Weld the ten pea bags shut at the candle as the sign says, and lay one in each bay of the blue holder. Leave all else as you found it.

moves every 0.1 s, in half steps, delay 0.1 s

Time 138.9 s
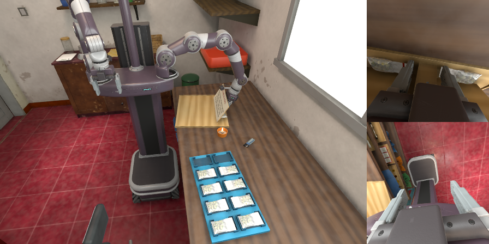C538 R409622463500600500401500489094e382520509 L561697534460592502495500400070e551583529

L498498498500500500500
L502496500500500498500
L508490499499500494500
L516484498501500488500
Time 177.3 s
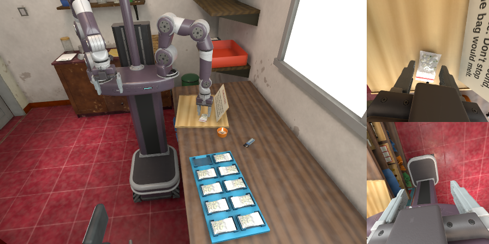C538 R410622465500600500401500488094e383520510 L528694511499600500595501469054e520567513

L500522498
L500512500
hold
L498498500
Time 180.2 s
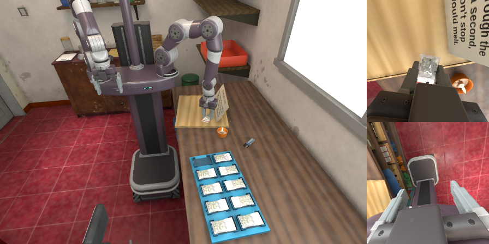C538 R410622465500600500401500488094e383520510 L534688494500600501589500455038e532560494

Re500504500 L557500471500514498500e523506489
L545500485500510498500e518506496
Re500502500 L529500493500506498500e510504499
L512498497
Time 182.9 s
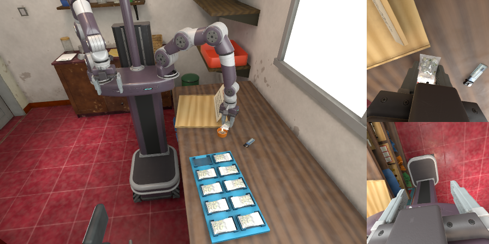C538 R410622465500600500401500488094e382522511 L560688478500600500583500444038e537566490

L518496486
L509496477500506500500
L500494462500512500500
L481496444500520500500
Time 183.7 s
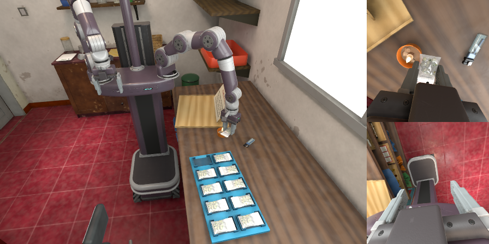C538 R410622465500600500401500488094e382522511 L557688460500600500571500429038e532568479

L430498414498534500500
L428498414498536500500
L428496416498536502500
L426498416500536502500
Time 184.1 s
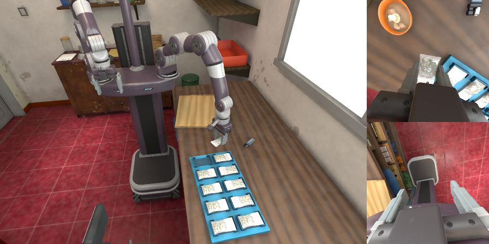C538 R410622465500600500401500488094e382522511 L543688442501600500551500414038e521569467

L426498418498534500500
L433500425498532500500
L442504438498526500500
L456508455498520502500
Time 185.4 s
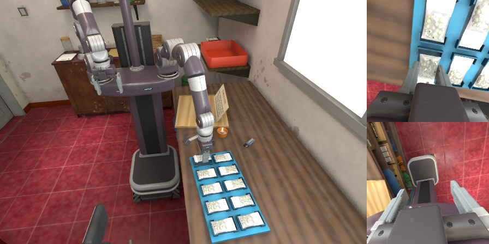C538 R410622465500600500401500488094e382522511 L522692418500600500518500402038e506577454

L500522500500500500520
L498512502
hold
hold
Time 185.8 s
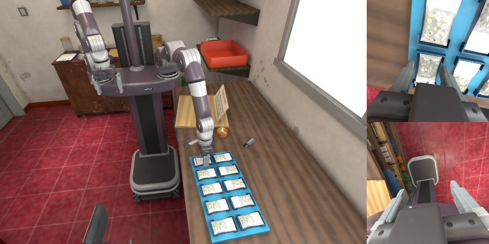C538 R410622465500600500401500488094e382522511 L522697418500600501518500402058e506581453

L500496502
L500480502
L498464504
L500460518500502500500
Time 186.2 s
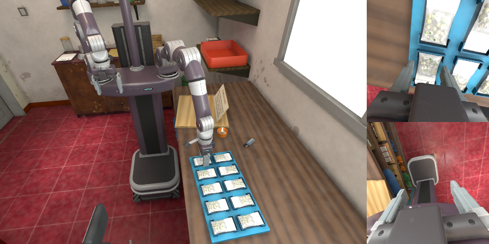C538 R410622465500600500401500488094e382522511 L522694418500600500518500402058e506580453

L502466538500502502536
L508476566500502502500
L510486589502504502500
L512492607502506500500
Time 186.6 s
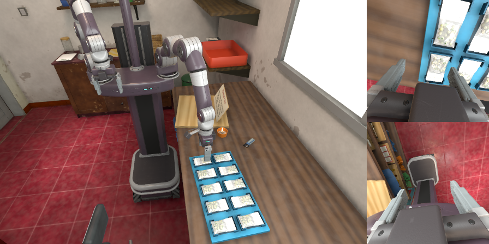C538 R410622465500600500401500488094e382522511 L523688427499600500516500401094e507571457

L513496613500506500500
L512500617500506500500
L512500619502506500500
L514500619502506500500
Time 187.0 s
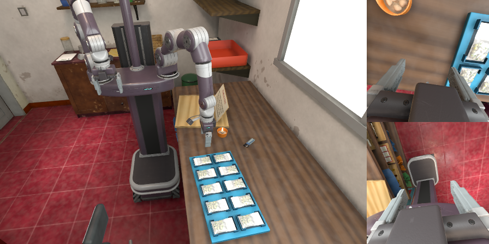C538 R410622465500600500401500488094e382522511 L526688451499600500512500401094e514564466

L514500619502506500500
Re500502500 L514500621502506500500e555490554
L512498621502508500500e558492564
Re500502500 L512500619500508500500e559496572
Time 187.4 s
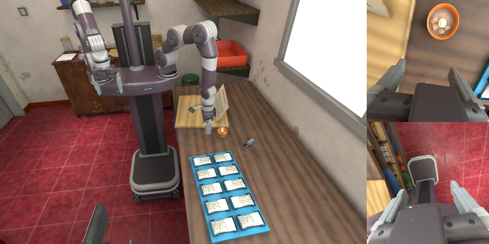C538 R410622465500600500401500488094e382522511 L529688475499600500507500400094e523561478

L514500617500506500500
L512500619502506500500
L514498619502506498500
L512498619502506498500
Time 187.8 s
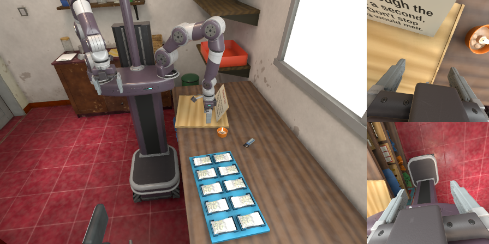C538 R410622465500600500401500488094e382522511 L532688499499600499502500400094e535561495

L512500617502506500500
L514500619504506500500
L513502615504506500500
L512506603
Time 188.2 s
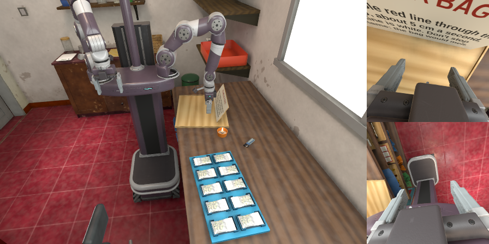C538 R410622465500600500401500488094e382522511 L535688524499600500498500400094e541561521

L508512588502504500500
L507518564
L504520538502502500500
L502514518
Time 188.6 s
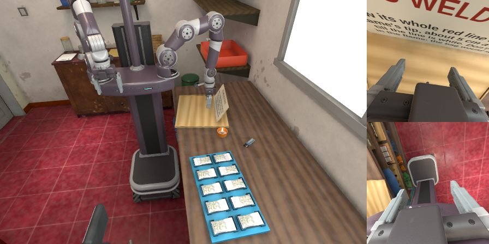C538 R410622465500600500401500488094e382522511 L537691540499600500495500400094e540563540

hold
hold
hold
hold
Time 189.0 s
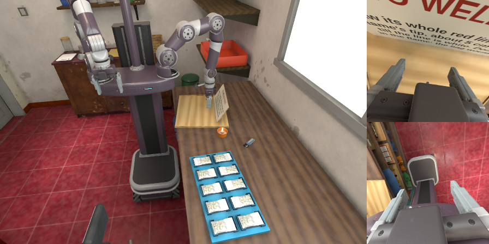C538 R410622465500600500401500488094e382522511 L537692541499600500495500400094e541565542

hold
L500498498
hold
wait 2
L500514498
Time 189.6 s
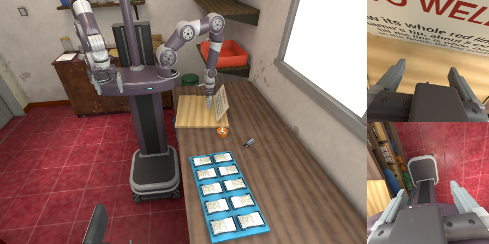C538 R410622465500600500401500488094e382522511 L537692541499600500495500400094e541565542

L502526498
L500528498
L500522498
L498516498
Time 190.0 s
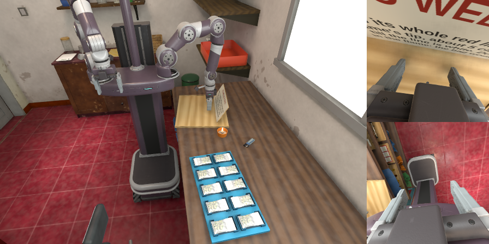C538 R410622465500600500401500488094e382522511 L538696541499600500495500400094e543569542

L498512500
L498510500
L500514500
L505516505
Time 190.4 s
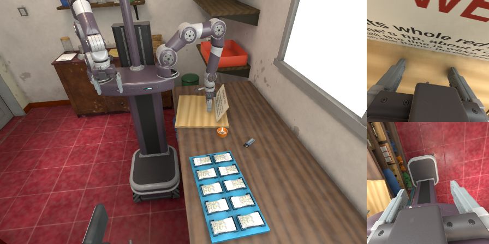C538 R410622465500600500401500488094e382522511 L538699541500600500495500400094e543572542

L513516511
L529516521
L544514531500500500500
L551514538500498500500
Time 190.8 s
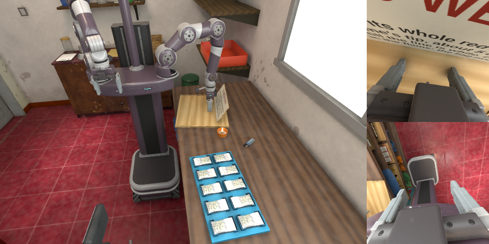C538 R409623465500600500401500488094e382522511 L540699543500600500495500400094e543572544

L557514544
L562514547500498500500
L564514549500498500500
L566514551500498500500
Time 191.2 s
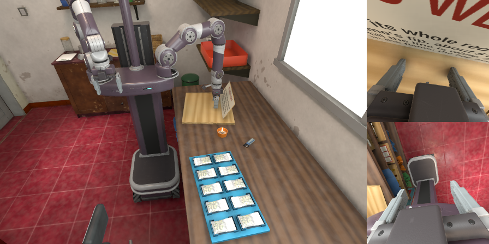C538 R409622465500600500401500488094e382522511 L552699552500600500496500400094e543573548

L564512551
L564512549500498500500
L564512549
L564512549500498500500
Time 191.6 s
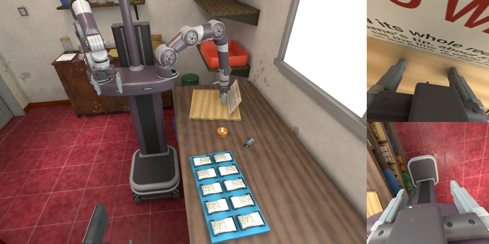C538 R410622465500600500401500488094e382522511 L565699562500600500497500400094e544576553

L562512547500498500500
L562510547
L560510547500498500500
L562510547
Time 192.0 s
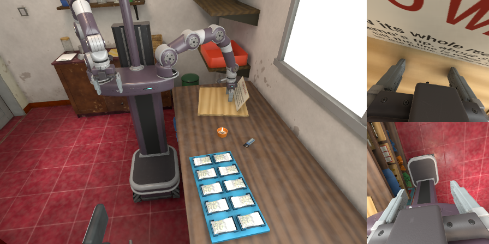C538 R410622465500600500401500488094e382522511 L579699572500600500498500400094e545583556

L560510545500498500500
L551510540
L540510532500498500500
L529510523
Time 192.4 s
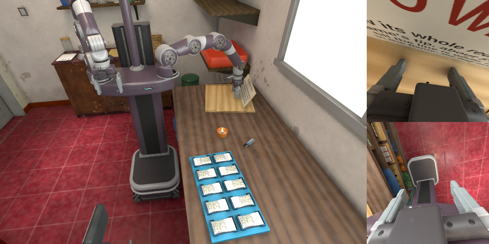C538 R410622465500600500401500488094e382522511 L592699582500600500500500400094e547595559

L518504514
L507478505
L502452500
L500454500
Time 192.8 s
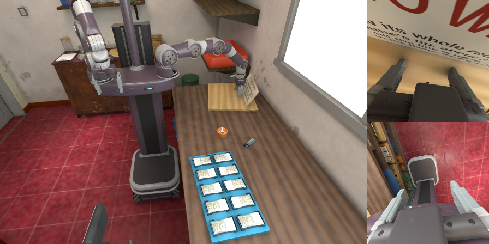C538 R410622465500600500401500488094e382522511 L596698586499600500500500400094e547600560

L496478498
hold
L500498498
L500496498
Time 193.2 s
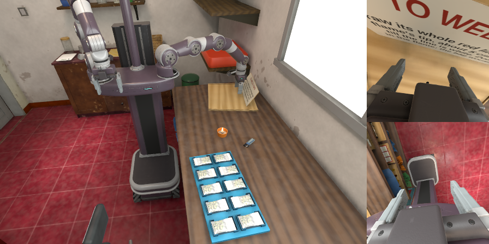C538 R410622465500600500401500488094e382522512 L596693586500600500500500400094e546594560

L489482491
L478466484
L467450474
L456444465
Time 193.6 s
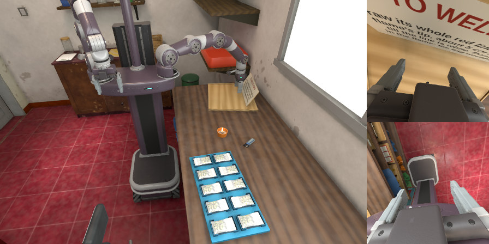C538 R410622465500600499401500488094e382522511 L595690585500600500500500400094e546589559

L445442456
L438446451
L438452453
L445460458
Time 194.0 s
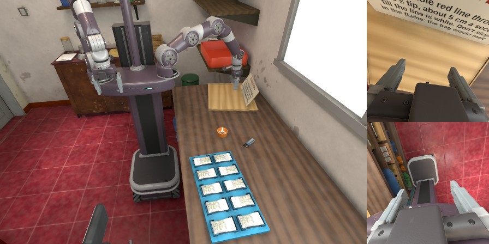C538 R410622465500600499401500488094e382522511 L584678576501600500500500400094e541569555

L458470469
L471480477
L484488488
hold
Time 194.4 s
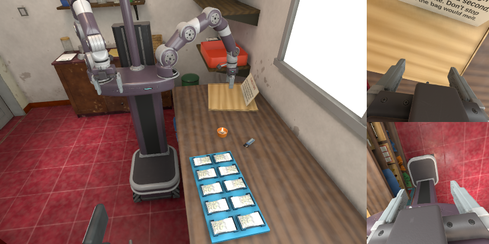C538 R410622465500600500401500488094e382522511 L575672570500600500500500400094e537559552

hold
hold
L498498498
hold
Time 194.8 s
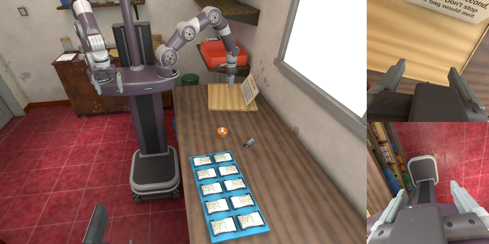C538 R410622465500600500401500488094e382522511 L575671569500600500500500400094e536558551

hold
hold
hold
hold
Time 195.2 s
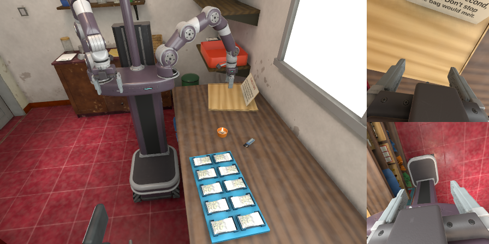C538 R410622465500600500401500488094e382522511 L575671569500600500500500400094e536558551

hold
hold
hold
hold
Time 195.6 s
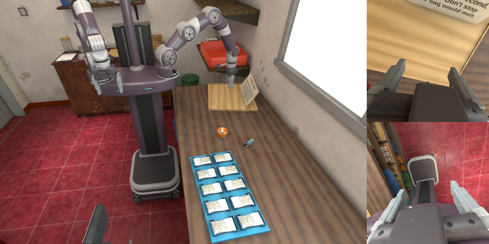C538 R410622465500600500401500488094e382522511 L575671569500600500500500400094e536558551

done
